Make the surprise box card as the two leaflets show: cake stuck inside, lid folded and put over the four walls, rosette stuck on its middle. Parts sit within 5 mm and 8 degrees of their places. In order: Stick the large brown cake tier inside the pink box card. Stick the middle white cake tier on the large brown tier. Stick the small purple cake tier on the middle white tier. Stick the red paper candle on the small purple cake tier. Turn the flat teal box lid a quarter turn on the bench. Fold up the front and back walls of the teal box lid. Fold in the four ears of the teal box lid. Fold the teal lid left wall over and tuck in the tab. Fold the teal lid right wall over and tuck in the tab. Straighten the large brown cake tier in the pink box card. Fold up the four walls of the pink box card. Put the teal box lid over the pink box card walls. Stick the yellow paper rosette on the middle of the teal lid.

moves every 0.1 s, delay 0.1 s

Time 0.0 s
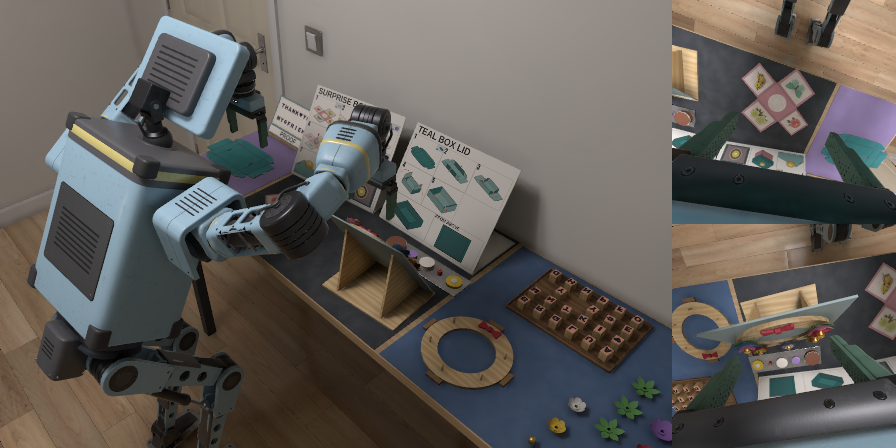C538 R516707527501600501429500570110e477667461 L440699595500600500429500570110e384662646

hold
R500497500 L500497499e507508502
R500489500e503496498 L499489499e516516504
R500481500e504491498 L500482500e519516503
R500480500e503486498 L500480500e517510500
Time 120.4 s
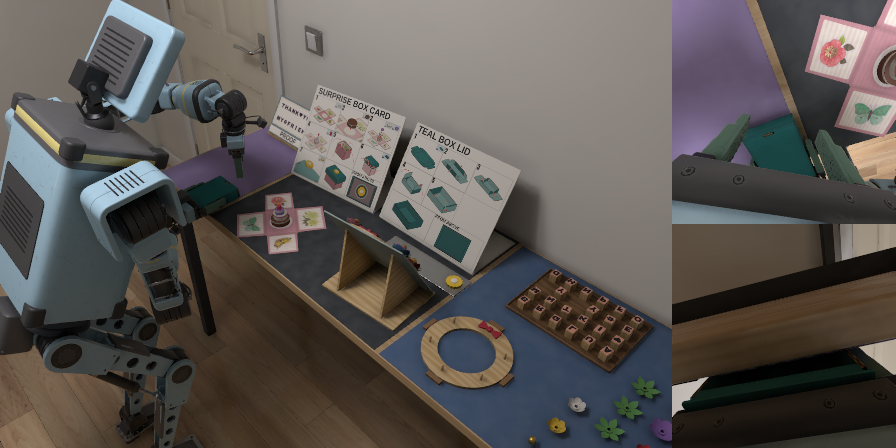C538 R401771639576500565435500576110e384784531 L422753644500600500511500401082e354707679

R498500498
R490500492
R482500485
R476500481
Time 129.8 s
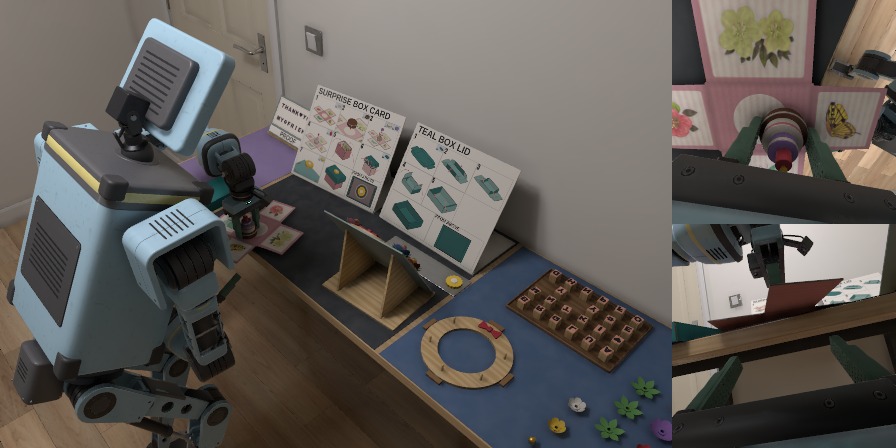C538 R416792577567453558565500424110e417785486 L432772590500600500431500428054e378716645

L507500504500493500500
L506500504500493499500
L506500504500494499500
L504500503500496500500
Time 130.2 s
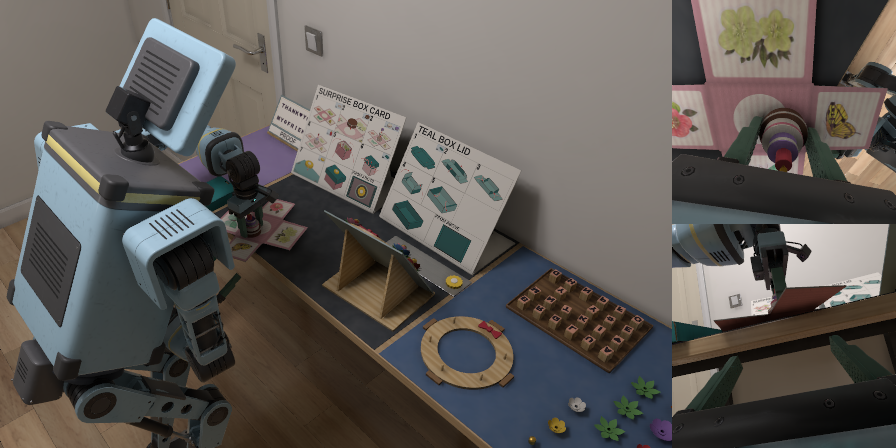C538 R416792577567453558565500424110e417785486 L434772591500600500439500421054e379717645

hold
hold
hold
L494500497500505500500
L489500494500511500500
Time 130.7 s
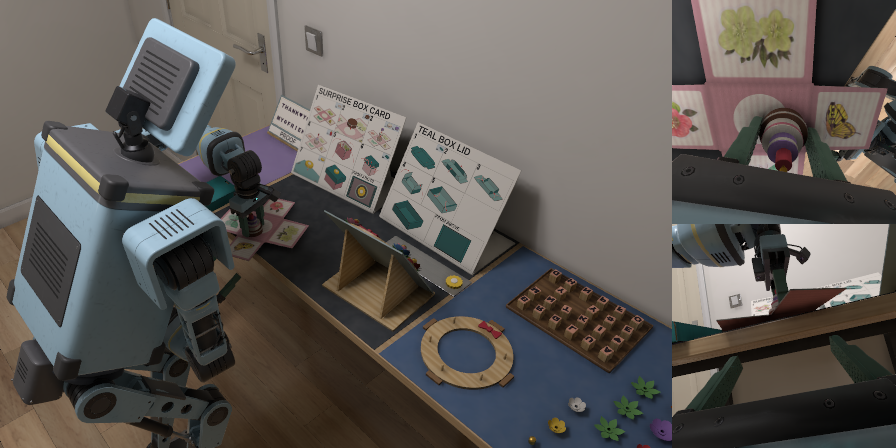C538 R416792577567453558565500424110e417785486 L435772592500600500440500420054e379717645

L487500493500514500500
L486500493500514500500
L486500493500514500500
L486500493500514500500
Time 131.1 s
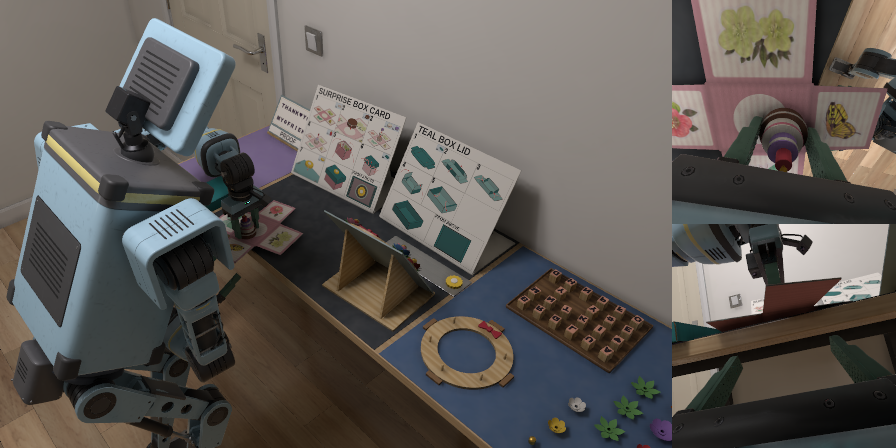C538 R416792577567453558565500424110e417785486 L430773589500600500427500432054e377717646

L487500493500514500500e498496502
L487500493500513500500
L490504495500510501500
L494507497500506501500
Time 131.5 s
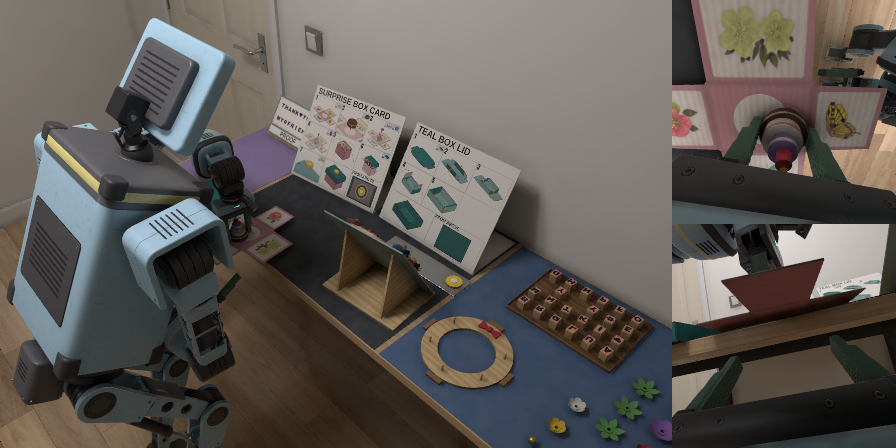C538 R416791577567453558565500424110e417785486 L424773586500600500415500448054e376716646

L498505498
L499502499500501500500
hold
hold
